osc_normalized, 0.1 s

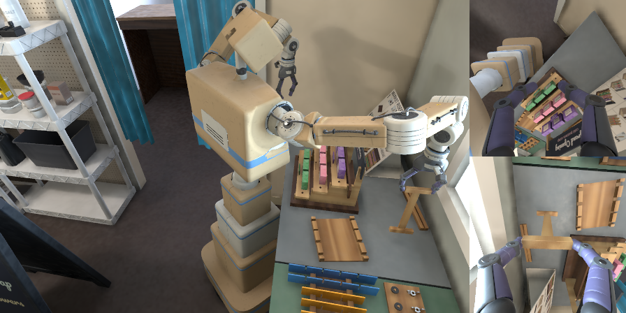R 338 -565 1071, -1 1 -100, -71 70 2, 74, tips 0 -46 146, 0 44 147. L 329 95 1167, 0 0 -100, 100 0 0, 34, tips 0 26 146, 0 -25 147. Base. Camera -501 -816 1813, 38 67 -64, 83 -55 -8

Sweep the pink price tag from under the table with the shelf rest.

[-0.007, 0.007, 0.007, 0.000, 0.000, 0.000, 0.06, 0.000, 0.000, 0.000, 0.000, 0.000, 0.000, -0.008, 0.009, 0.002, 0.000, 0.000, 0.000, 0.46, 0.000, 0.000, 0.000, 0.000, 0.000, 0.000, -0.066, 0.060, 0.001]
